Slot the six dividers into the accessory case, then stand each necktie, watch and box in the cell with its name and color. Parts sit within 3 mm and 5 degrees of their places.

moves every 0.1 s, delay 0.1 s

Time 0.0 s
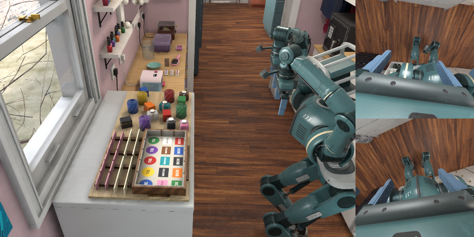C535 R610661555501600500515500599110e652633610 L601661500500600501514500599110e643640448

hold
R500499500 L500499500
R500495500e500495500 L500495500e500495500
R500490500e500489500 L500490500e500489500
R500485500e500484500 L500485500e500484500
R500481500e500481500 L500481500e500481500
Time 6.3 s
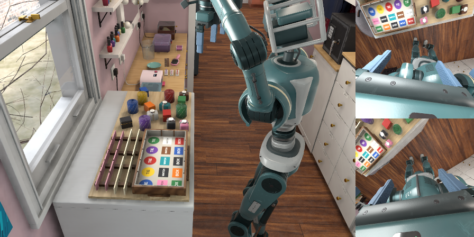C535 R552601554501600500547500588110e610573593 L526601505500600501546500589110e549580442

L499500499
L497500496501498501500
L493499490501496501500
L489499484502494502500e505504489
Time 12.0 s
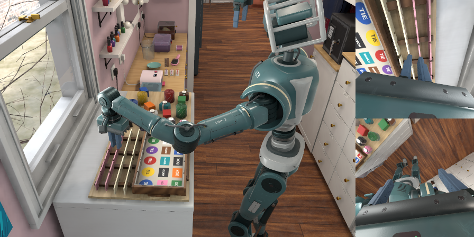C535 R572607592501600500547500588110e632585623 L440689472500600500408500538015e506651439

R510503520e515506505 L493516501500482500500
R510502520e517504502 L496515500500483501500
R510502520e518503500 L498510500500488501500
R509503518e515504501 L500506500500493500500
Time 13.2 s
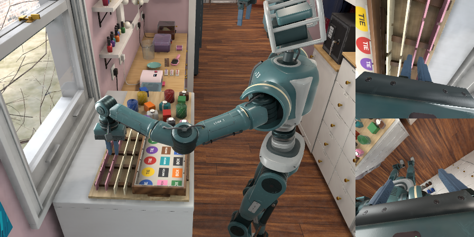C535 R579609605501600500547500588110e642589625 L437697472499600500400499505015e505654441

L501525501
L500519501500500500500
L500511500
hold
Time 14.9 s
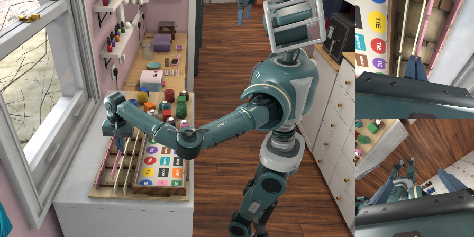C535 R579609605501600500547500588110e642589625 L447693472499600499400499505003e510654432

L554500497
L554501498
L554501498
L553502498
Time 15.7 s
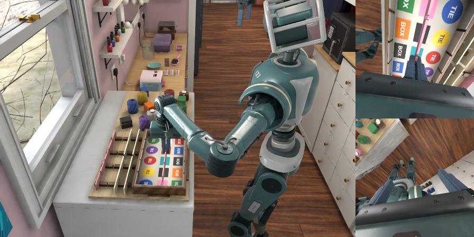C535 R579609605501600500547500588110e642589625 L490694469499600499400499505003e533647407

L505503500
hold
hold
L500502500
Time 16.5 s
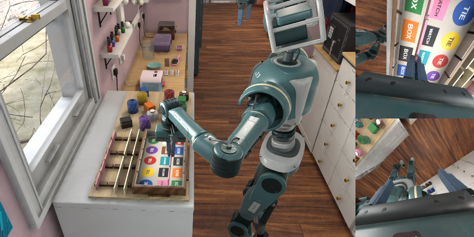C535 R579609605501600500547500588110e642589625 L494698469500600500400500505003e535646406

L500502499
L500501501
L500501502
hold
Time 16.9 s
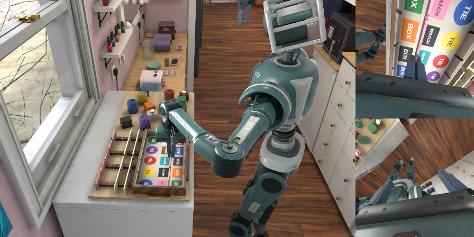C535 R579609605501600500547500588110e642589625 L494698469499600500400499505003e536646406

L500501500
L500504500
L500506499
hold
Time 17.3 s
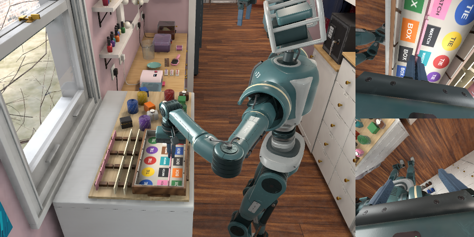C535 R579609605501600500547500588110e642589625 L494700469499600500400499505003e535646406

hold
L500500500
hold
L500502500
L500509500
L500517500
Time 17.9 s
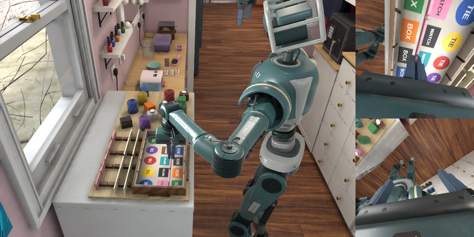C535 R579609605501600500547500588110e642589625 L494701469499600500400499505003e536646406

L500515500
L500508500500500500512
L500503500
hold
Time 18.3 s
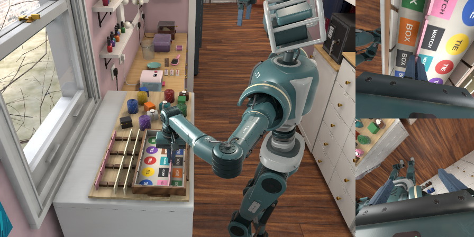C535 R579609605501600500547500588110e642589625 L494706469499600500400499505005e535646406

hold
L500498500
L500488500
L497477500
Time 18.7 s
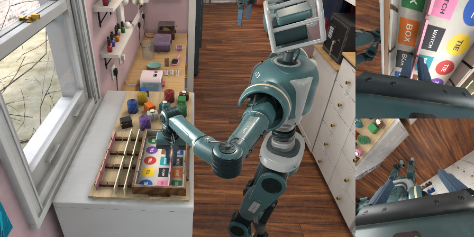C535 R579609605501600500547500588110e642589625 L494706469499600500400499505015e535646406

L485473501
L471476502
L459485502
L452494502e472511522
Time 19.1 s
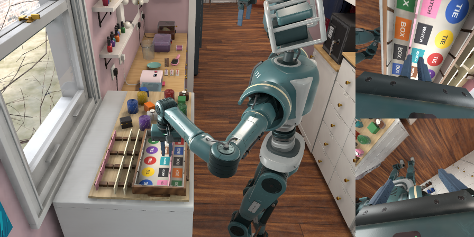C535 R579609605501600500547500588110e642589625 L488696470499600501400499505015e532648408

L450499502e472510525
L450500502e472508527
L450501502
L449501502
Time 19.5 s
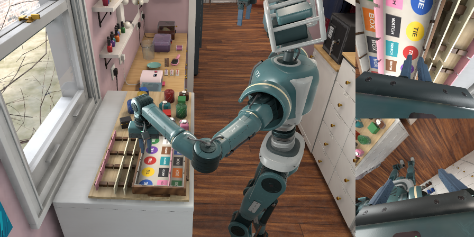C535 R579609605501600500547500588110e642589625 L467694471500600500400500505015e520652419

L449501502499500500500
L449501502
L450502502
L453504502
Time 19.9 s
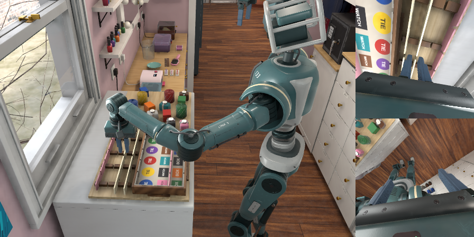C535 R579609605501600500547500588110e642590625 L445694472501600500400501505015e508654435

L463507501
L475509500
L487507499
hold
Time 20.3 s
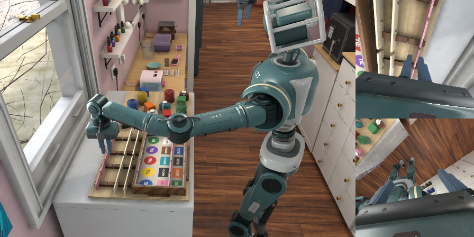C535 R579609605501600500547500588110e642590625 L430697473501600500400501505015e501651452

hold
hold
L500511499
L500522499
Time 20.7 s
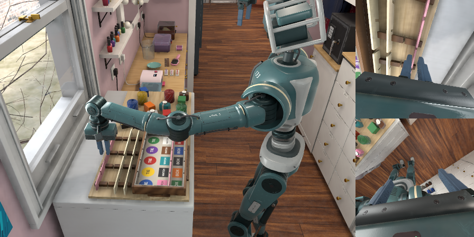C535 R579609605501600500547500588110e642590625 L429697473500600499400501505015e501651454

L500524499500499501500
L500518499
L500510500500500500500
hold
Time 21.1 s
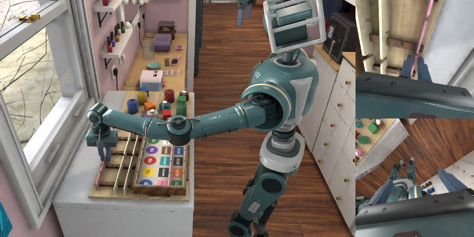C535 R579609605501600500547500588110e642590625 L429706472500600499400500505015e502655452

hold
L500500500
L500500500500500500485
hold
hold
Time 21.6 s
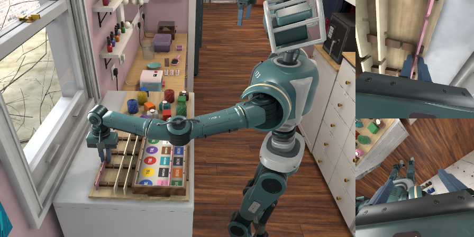C535 R579609605501600500547500588110e642590625 L429707472500600499400500505014e501656453

L500500500
hold
hold
L500494500
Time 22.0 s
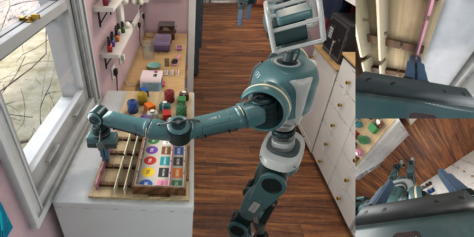C535 R579609605501600500547500588110e642590625 L429707472500600499400500505003e501656453

L500482500
L505472500
L515467499
L527473498
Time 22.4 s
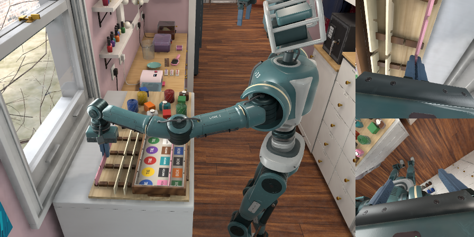C535 R579609605501600500547500588110e642590625 L430699473500600499400500505003e501653451

L540485498
L548495498
L551499498
L551500498
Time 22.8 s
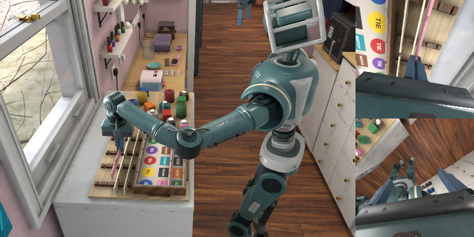C535 R579609605501600500547500588110e642590625 L447693471499600499400499505003e509653434

L551501498
L550502499
L549503499
L541505499
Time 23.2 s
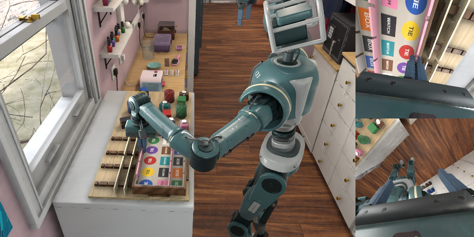C535 R579609605501600500547500588110e642590625 L469693470499600499400499505003e520652419

L529508499
L517508499
L507505500
hold
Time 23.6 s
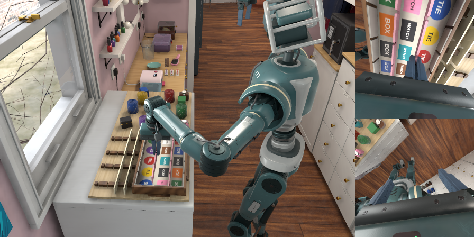C535 R579609605501600500547500588110e642590625 L480696470499600500400499505003e527650412

hold
hold
L500502499
L500504499500501500500
L500504499
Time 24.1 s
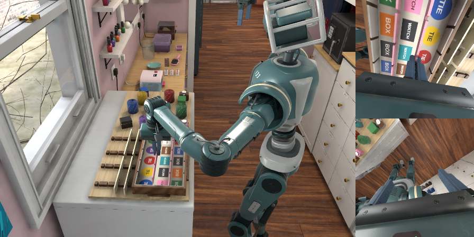C535 R579609605501600500547500588110e642590625 L480696470500600500400500505003e527650412

L500504499
L500503499
L500502500
L500501501
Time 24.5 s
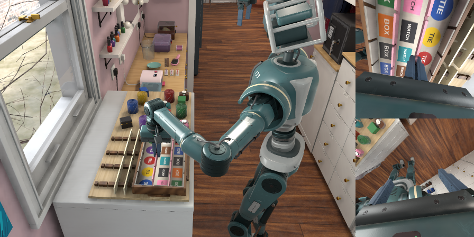C535 R579609605501600500547500588110e642590625 L480698469500600500400500506003e528650411

L500501502
L500501502501500500500
L500502501
L500504500
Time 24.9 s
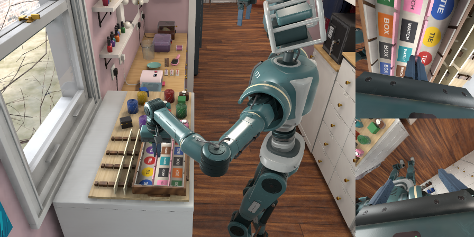C535 R579609605501600500547500588110e642590625 L480699470500600500400500505003e528650412

L500505499
hold
L500501500
hold
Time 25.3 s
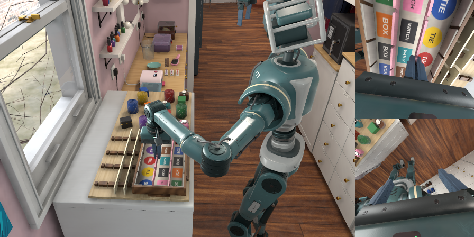C535 R579609605501600500547500588110e642590625 L480700470500600500400500505003e528650411

hold
L500509500
L500518500
L499516500
L500508500500500500512
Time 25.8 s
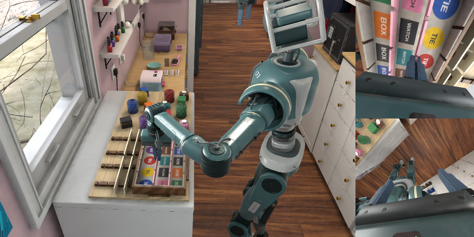C535 R579609605501600500547500588110e642590625 L480704470500600500400500505003e528651411

L500503500
hold
hold
L500498500
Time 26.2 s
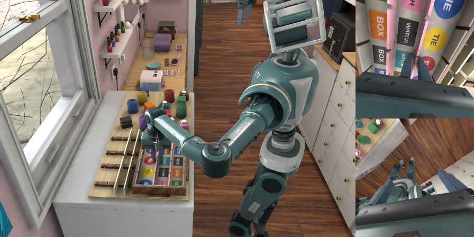C535 R579609605501600500547500588110e642590625 L480706470500600500400500505015e528651411

L500488500
L498477499
L489473492
L477476484
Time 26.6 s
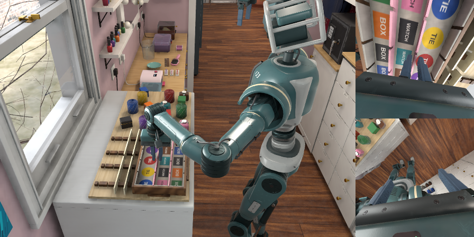C535 R579609605501600500547500588110e642590625 L480701469500600500400500505015e528650411

L467485477
L462494474
L461501473
L463503474
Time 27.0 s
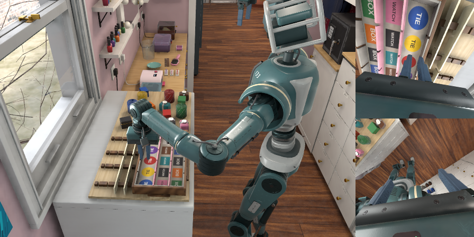C535 R579609605501600500547500588110e642590625 L467694461500600501400500505015e525651414

L471506480
L481509487499500501500
L490507493
hold
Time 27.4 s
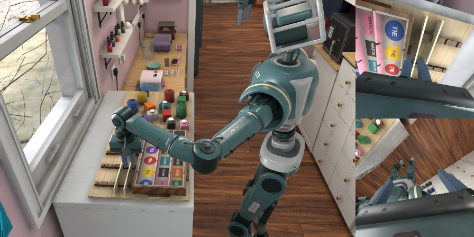C535 R579609605501600500547500588110e642590625 L454697452500600500400500505015e521653418

hold
hold
L501512500
L501523500499499499500
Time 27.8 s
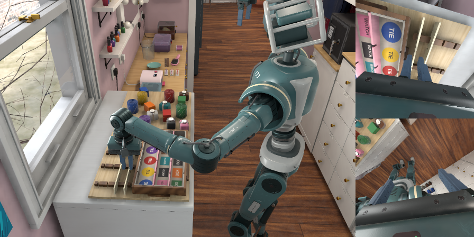C535 R579609605501600500547500588110e642590625 L454698452500600500400500505015e521653418

L501524500
L500518500500500500500e503500498
L500510500
L500504500
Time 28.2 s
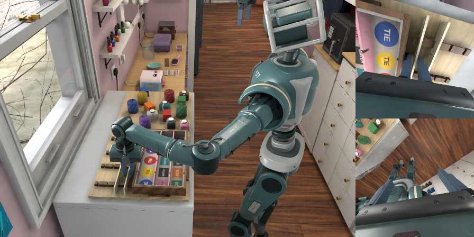C535 R579609605501600500547500588110e642589625 L454707452501600499400501505015e521654418

hold
hold
L500500500500500500485
hold
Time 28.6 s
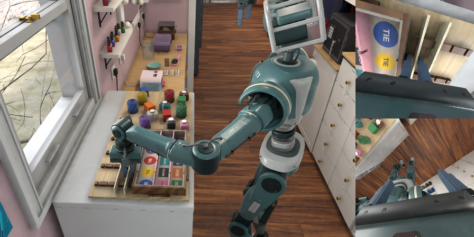C535 R579609605501600500547500588110e642589625 L454707452501600499400501505015e521654418

hold
hold
L500498500
L500486500
